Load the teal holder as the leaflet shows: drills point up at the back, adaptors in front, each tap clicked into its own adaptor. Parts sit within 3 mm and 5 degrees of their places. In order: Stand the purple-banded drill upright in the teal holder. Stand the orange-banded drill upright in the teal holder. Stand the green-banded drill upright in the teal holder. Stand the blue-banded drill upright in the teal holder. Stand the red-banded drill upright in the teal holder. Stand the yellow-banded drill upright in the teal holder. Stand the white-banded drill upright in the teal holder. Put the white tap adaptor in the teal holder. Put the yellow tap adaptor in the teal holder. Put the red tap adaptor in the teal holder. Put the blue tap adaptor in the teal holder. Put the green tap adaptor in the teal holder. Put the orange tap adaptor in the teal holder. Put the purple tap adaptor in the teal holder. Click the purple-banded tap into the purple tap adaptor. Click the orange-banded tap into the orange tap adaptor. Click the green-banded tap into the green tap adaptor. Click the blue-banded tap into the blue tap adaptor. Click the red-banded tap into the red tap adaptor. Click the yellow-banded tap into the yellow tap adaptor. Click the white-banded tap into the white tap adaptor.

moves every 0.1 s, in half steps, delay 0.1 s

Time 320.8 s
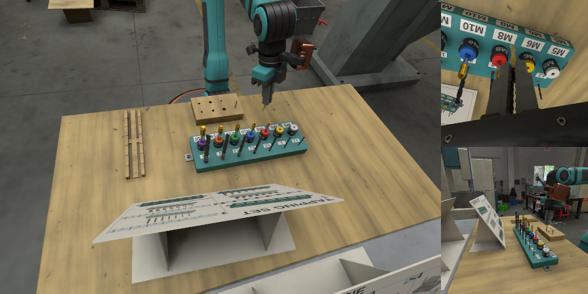C556 R552622375518597483568500573005

R589526440
R557538463
R528538481
hold
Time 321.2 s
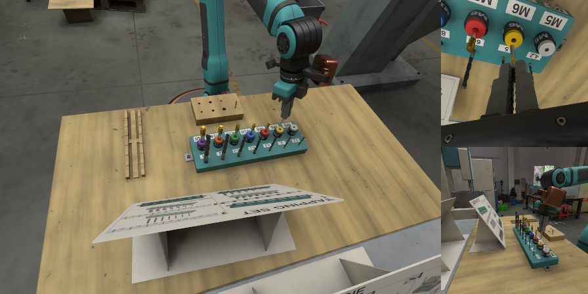C556 R565627366519597483568500574005

R502514500
hold
hold
hold
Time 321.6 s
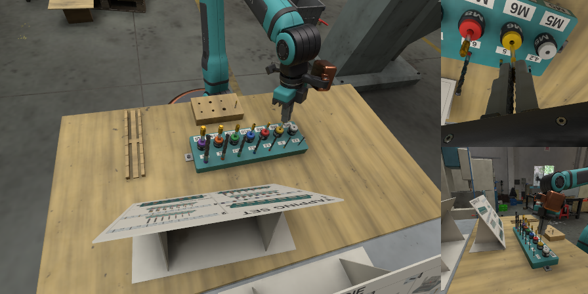C556 R566629366519597483568500574005

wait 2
R500500502
R500504502
R500508502
R500512502
R500514502
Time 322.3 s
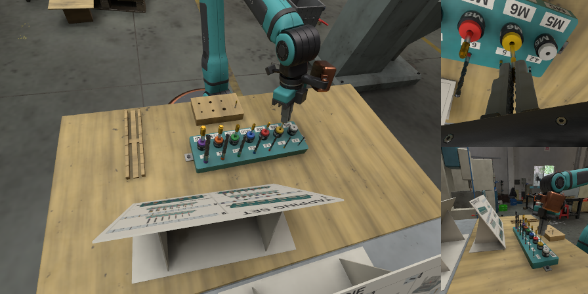C556 R566630366519597483568500574005

R500514502
R498514501
R498514501
R498514501
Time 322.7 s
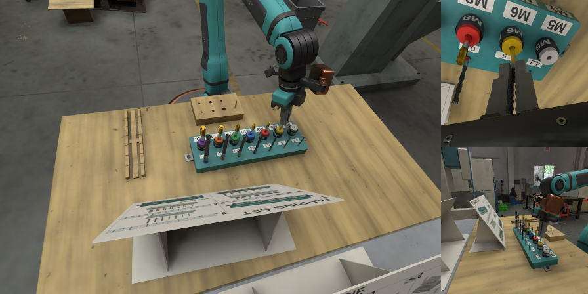C556 R566633366519597483568500574005

R500514502
R500514502
R500514502
R500514502
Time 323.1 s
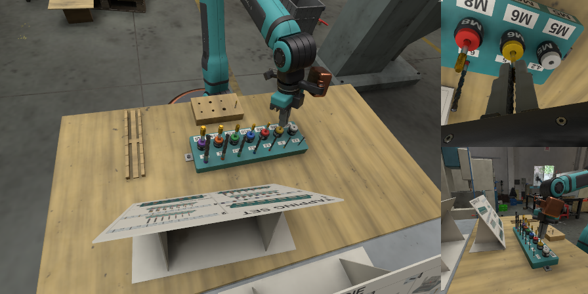C556 R566635366519597483568500574005

R500514502
R500514502
R500518502
R500522500
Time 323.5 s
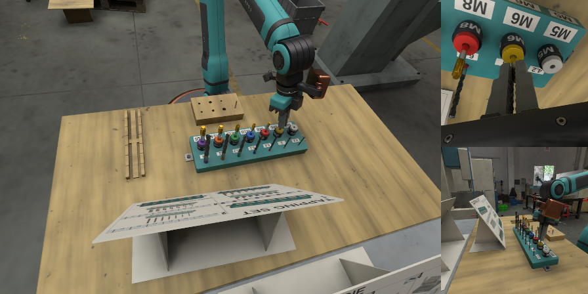C556 R566637366519597482568500574005

R500498500500500500500
hold
hold
hold
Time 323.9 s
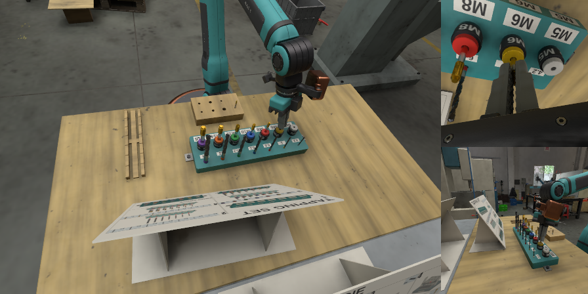C556 R566638366519596482568500574005

hold
hold
R500490502
R500484502
